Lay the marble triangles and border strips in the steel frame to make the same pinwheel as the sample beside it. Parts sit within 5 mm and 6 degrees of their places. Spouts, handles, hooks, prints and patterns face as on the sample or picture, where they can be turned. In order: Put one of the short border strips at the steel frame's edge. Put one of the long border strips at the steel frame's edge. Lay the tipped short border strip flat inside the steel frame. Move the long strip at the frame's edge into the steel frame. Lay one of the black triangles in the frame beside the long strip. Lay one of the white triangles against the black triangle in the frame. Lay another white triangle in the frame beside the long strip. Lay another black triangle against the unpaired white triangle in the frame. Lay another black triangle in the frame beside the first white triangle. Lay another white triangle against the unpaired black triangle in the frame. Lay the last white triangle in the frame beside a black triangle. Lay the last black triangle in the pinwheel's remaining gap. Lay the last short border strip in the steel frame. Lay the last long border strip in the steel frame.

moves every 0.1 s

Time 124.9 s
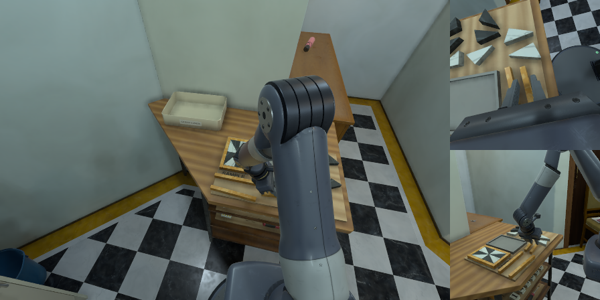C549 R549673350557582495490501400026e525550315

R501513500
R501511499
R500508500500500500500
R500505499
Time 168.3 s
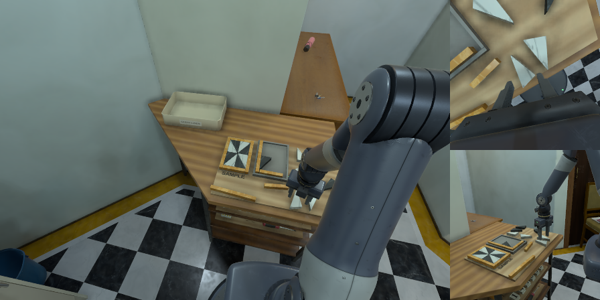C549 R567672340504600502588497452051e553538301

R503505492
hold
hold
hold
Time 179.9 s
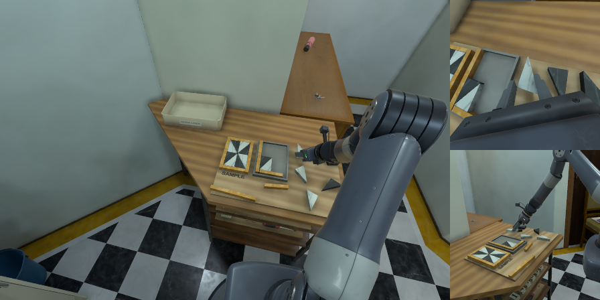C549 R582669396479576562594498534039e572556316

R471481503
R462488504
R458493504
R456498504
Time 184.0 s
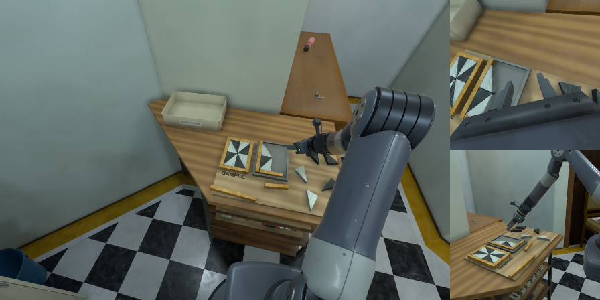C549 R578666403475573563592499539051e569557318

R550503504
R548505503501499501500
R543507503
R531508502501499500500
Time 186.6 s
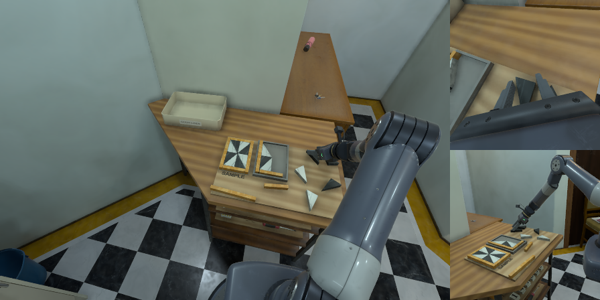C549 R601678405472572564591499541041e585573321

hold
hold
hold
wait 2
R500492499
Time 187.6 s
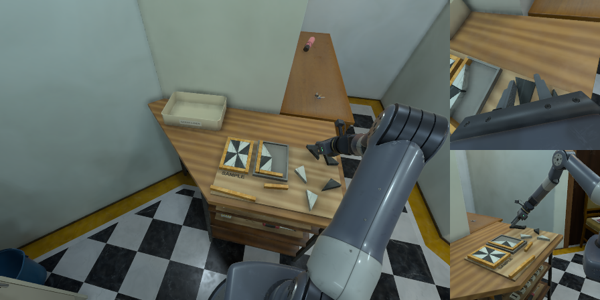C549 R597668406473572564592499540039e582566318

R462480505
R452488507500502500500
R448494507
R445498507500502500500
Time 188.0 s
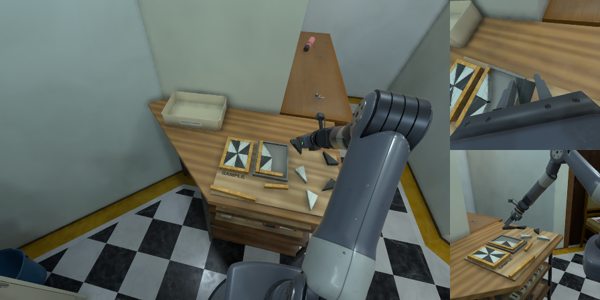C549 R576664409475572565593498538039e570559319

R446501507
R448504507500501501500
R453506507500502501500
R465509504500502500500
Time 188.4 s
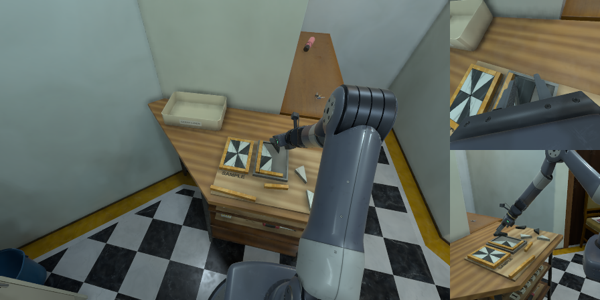C549 R554666413476572565594499535039e558558322

R479509502
R491505500
hold
hold
hold
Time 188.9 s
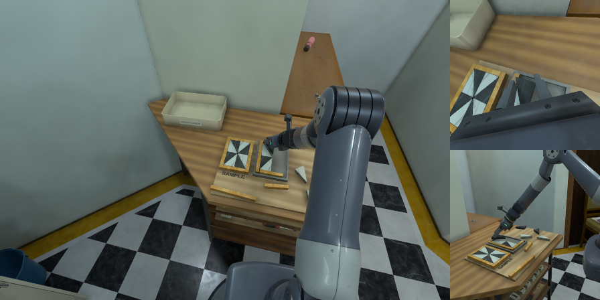C549 R550668413477572566594499535039e554559324

hold
hold
R501499499
hold
R501499499
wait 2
R500503499501501500500
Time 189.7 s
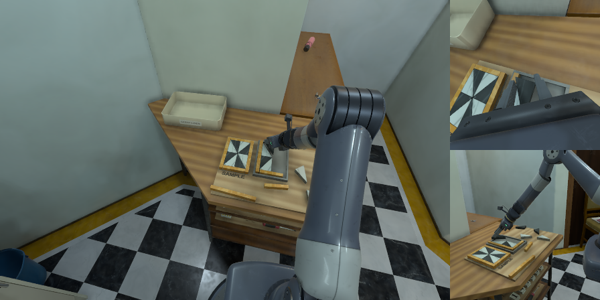C549 R551668414477572566594499535039e554559324

R500507498
R500510498
R500509499
R500507499
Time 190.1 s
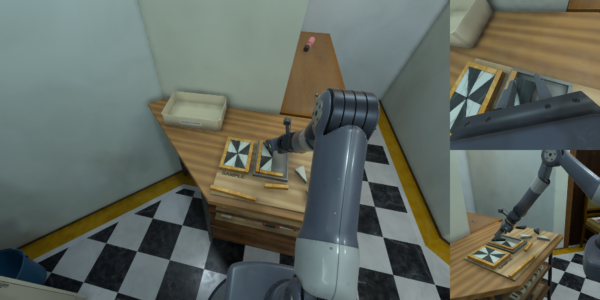C549 R551673414477571566594499534039e555562326

R499504498
hold
R499500499500500500510
R500499499500500500505
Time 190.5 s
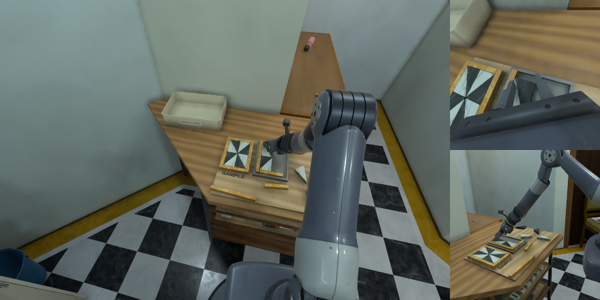C549 R550674413477571566594499534047e554563327

hold
hold
hold
hold
R500493499
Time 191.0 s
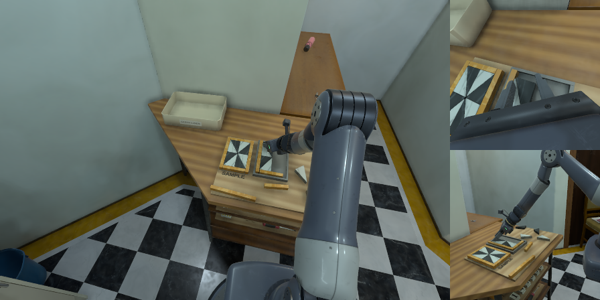C549 R550674413477571566594499534044e554563327

R501486499500500500507
R506486497500499500500
R512489495499498500500
R523491491499497500500
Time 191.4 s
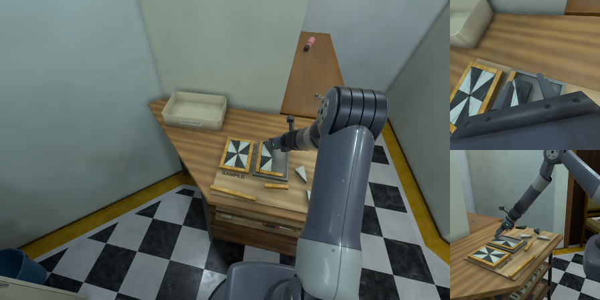C549 R554668412476572565593499536051e556559324

R534492488499496500500
R544494485499496500500
R549494483499496499500
R550495483499496499500
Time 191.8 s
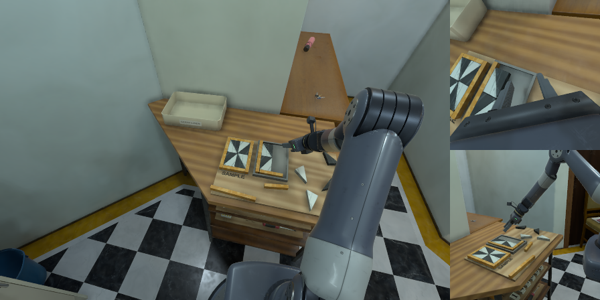C549 R573666406473573562591498541051e567558320

R550497483499496500500
R551500482498496500500
R551501483498496499500
R550503483499495499500
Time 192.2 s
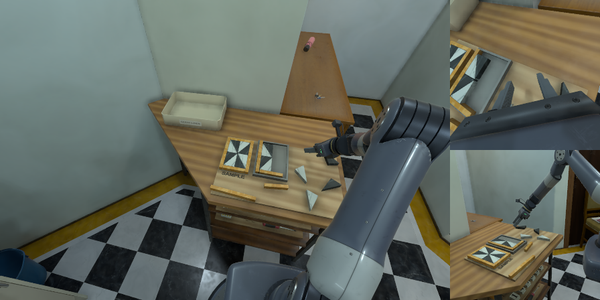C549 R595667398470575558588499547051e579561316

R550504483499495499500
R547506484499496499500
R538507487499496499500
R527508491499497499500
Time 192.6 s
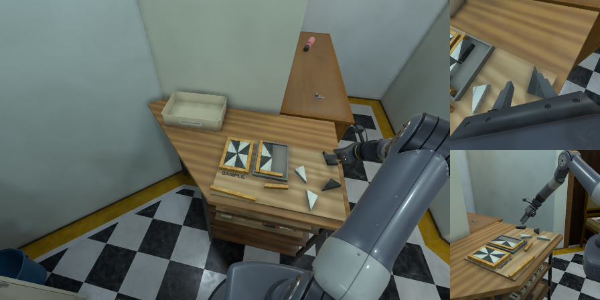C549 R613669393467576555585499552051e591567313

R516508494499497499500
R507504496
hold
hold
hold
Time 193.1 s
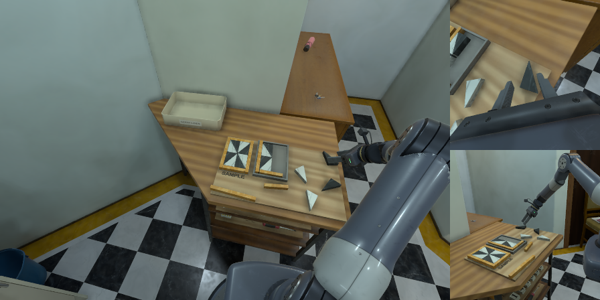C549 R617671391466577554584499555051e594570313

hold
hold
R498499500
hold
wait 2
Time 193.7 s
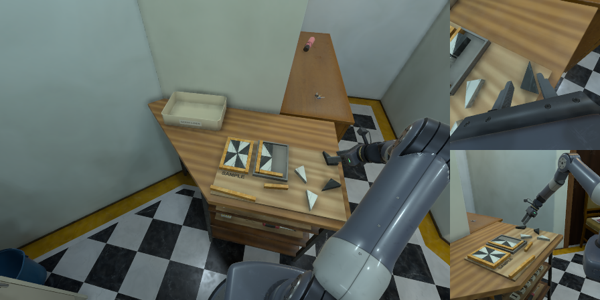C549 R617671391466577554584499555051e594570313

R500506499
R500512499
R500514500
R500511500
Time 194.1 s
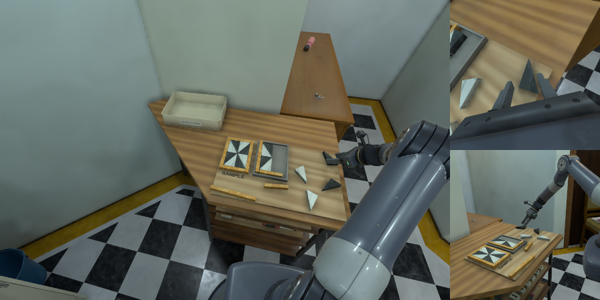C549 R617675391466577554584499555051e595573314

R500507499
R500503499
hold
hold
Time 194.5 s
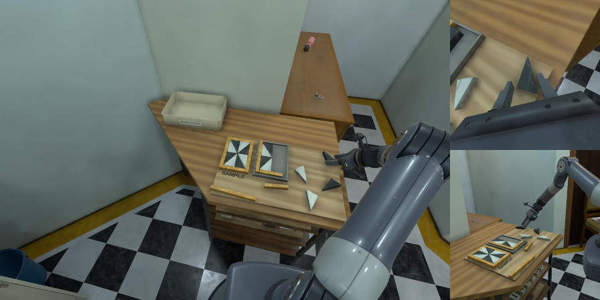C549 R617678391466577554584499555051e595575314

R499499499500500500477
hold
hold
hold
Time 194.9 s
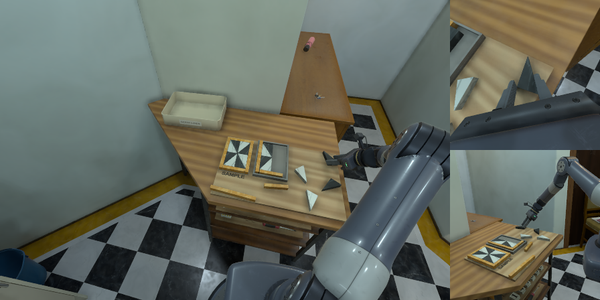C549 R617678391466577554584499555039e595574314

hold
hold
R500492499
R499485499
R494477498500501500500
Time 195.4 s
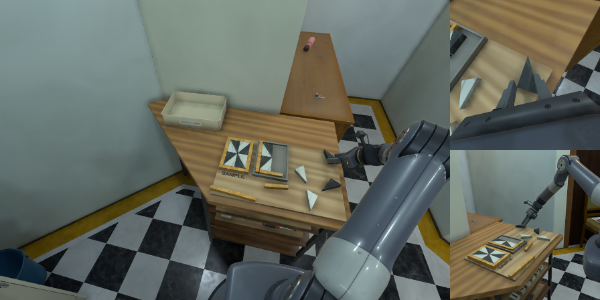C549 R617675391466577554584499555039e595573314

R487474497500502500500
R477476495501503500500
R467482493501504500500
R457488491500504500500
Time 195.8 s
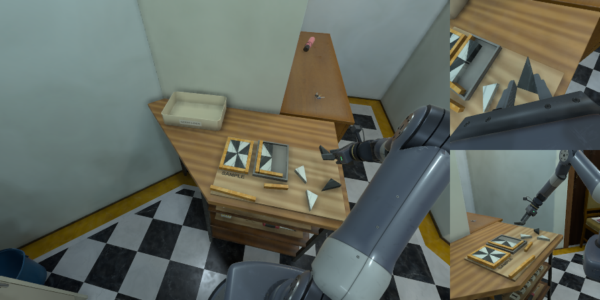C549 R605665389469577556587498550039e587561311

R451492490500504500500
R450495489500504501500
R450496489500504501500
R450498489500504500500
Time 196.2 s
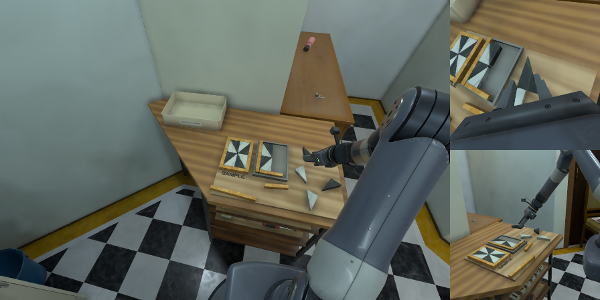C549 R583664385472577558590499544039e575551309

R450501489500503500500
R450503489500503500500
R452503490500504500500
R456504491500504501500
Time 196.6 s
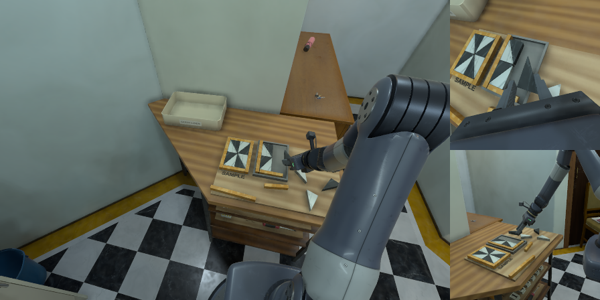C549 R562665381476577559592499539039e563546309

R463506492500504501500
R474507494500503500500
R484507495500503500500
R494504497
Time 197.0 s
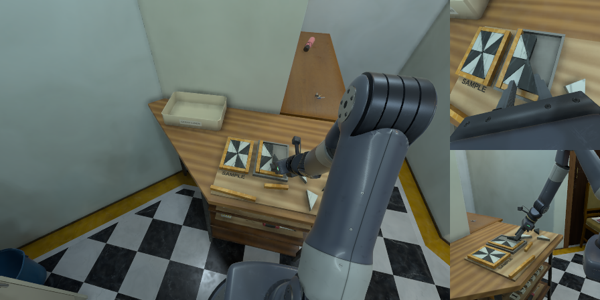C549 R552669379479577560594499535039e556546311

hold
hold
R500499500
hold
R500501499501500500500
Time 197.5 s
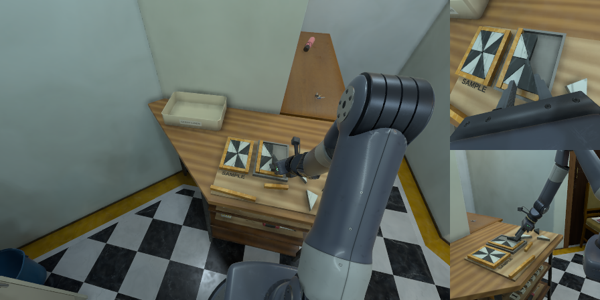C549 R552669379478577560594499535039e556546311

R501505499
R501508500
R500509500
R500508499
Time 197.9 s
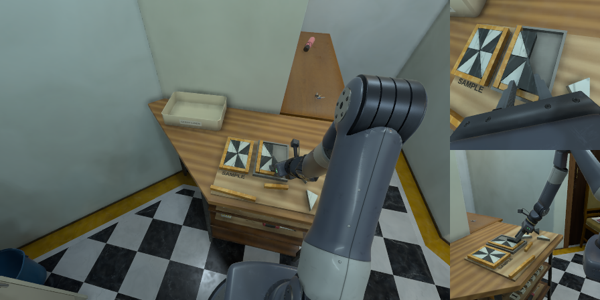C549 R552672379478576561594499534039e556549314

R499506498
R499502498
R498500498
R499500499501500500510
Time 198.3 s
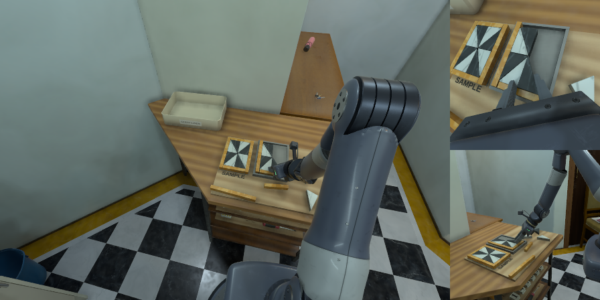C549 R551674379478576561594499534039e557550315

R500500499501500500505
R500499499500500500500
hold
hold
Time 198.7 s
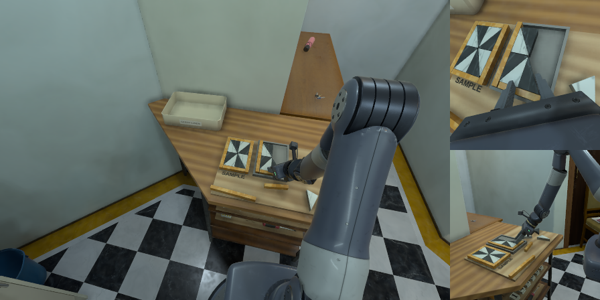C549 R551674379479576561594499534044e556550316

hold
hold
hold
R501500499
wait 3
R501493499
R501486499500501500507
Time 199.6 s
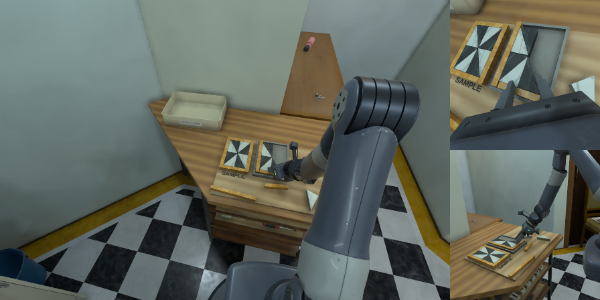C549 R551674379478576561594499534044e556549315

R504485496500503500500
R509487492500505500500
R518489485499508500500
R525491478499510500500
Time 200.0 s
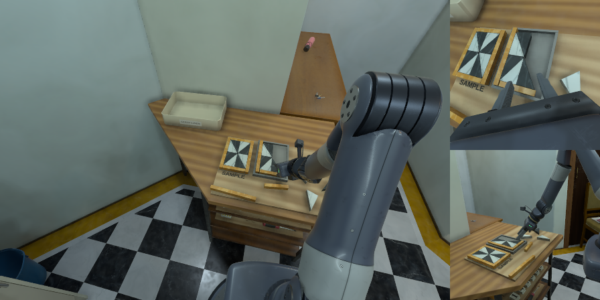C549 R556668376483577562596499527051e557545309

R531494473499510500500
R535496470499510499500
R537499468499510499500
R537502468499511500500
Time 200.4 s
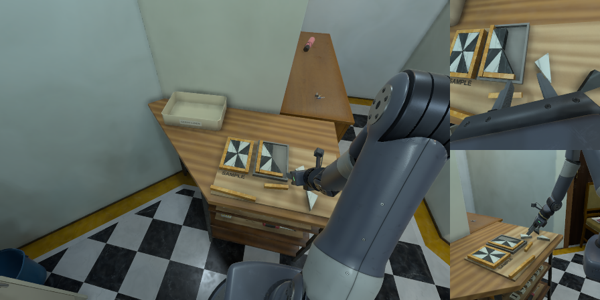C549 R570666363493577563599499512051e563541302

R535505470499511500500
R532508472499510500500
R524510479498509500500
R515510487498508500500
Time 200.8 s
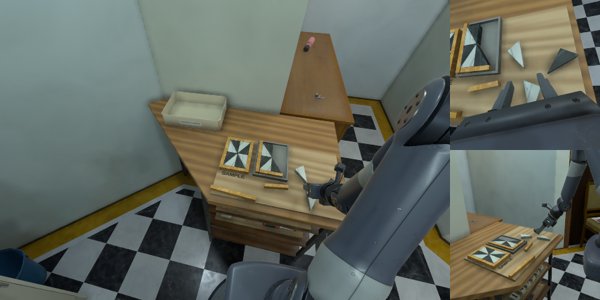C549 R584670352502578562600499497051e571542299

R506506494
R502502498500502499500
hold
R499500500500500500500
